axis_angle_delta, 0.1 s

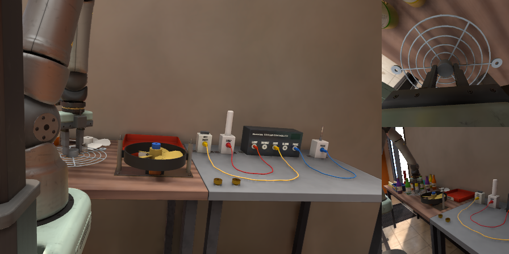R 384 5 875, -1 1 -100, 75 -66 -1, 34. Base. Camera -460 -207 1130, 97 -18 -18, -17 -98 9

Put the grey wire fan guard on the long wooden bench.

position: -0.1 0.0 -3.5; rotation: -0.30 -0.56 -0.77 0.3; gripper: 0.0
base: 0.0 0.0 0.0
